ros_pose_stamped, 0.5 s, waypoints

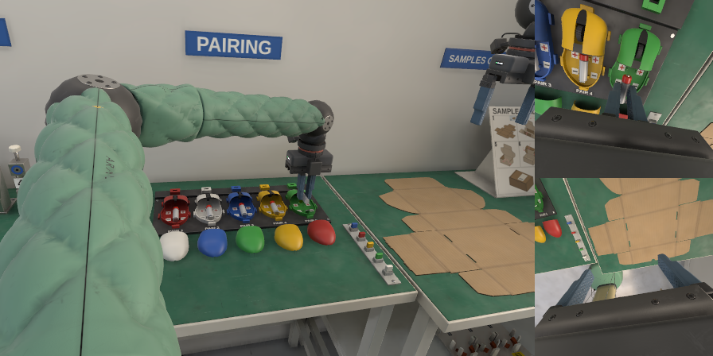R 644 -440 331, 0 0 -100, 0 -100 0, 110. L 849 -121 59, -1 1 -100, -1 -100 -1, 13. Base. Camera 123 217 494, 85 -27 -45, -27 -96 8
right_pose: {position: {x: 0.6443, y: -0.4399, z: 0.3312}, orientation: {x: -1.000, y: 0.000, z: 0.001, w: 0.001}}
right_gripper: {position: 0.1100}
left_pose: {position: {x: 0.8487, y: -0.1211, z: 0.0594}, orientation: {x: -1.000, y: 0.003, z: 0.005, w: 0.003}}
left_gripper: {position: 0.0127}
base: {forward: 0.0000, left: 0.0000, turn_left: 0.000}

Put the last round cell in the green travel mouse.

right_pose: {position: {x: 0.6441, y: -0.4383, z: 0.3320}, orientation: {x: -1.000, y: 0.000, z: 0.001, w: 0.000}}
left_pose: {position: {x: 0.8553, y: -0.1290, z: 0.0425}, orientation: {x: -1.000, y: 0.013, z: 0.001, w: 0.002}}
left_gripper: {position: 0.0000}
